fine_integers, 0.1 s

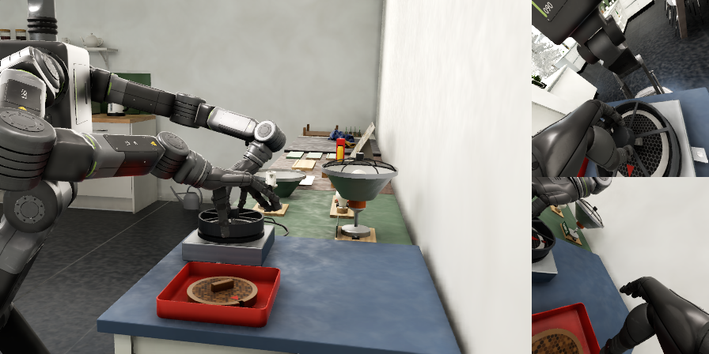R 447 -272 177, 42 -5 -91, 86 34 38, 96, tips 15 -12 123, 21 101 126, 4 106 126, -12 107 122, -28 104 102. L 438 38 120, 0 -1 -100, 97 25 -1, 33, tips 16 -22 124, 22 -69 125, 4 -71 125, -13 -66 121, -28 -68 109. Base. Camera 316 -1291 461, 16 97 -19, 99 -16 2
44682,-27192,17691,15948,22369,2929,9600,1492,-1238,12294,2106,10124,12563,399,10584,12550,-1236,10687,12202,-2830,10445,10218,43794,3783,12028,19298,24789,-104,3282,1615,-2245,12379,2161,-6936,12509,428,-7118,12487,-1271,-6625,12142,-2757,-6804,10905,0,0,0

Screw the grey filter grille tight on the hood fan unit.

44688,-27193,17692,15946,22371,2943,9600,1500,-1242,12315,2125,10541,12370,400,10603,12548,-1231,10684,12206,-2746,10398,10239,44016,3738,12013,24691,19415,61,1825,1795,-5260,11374,2047,-5103,11922,467,-6168,12185,-1273,-6650,12144,-2750,-6788,10903,-11,-15,-3
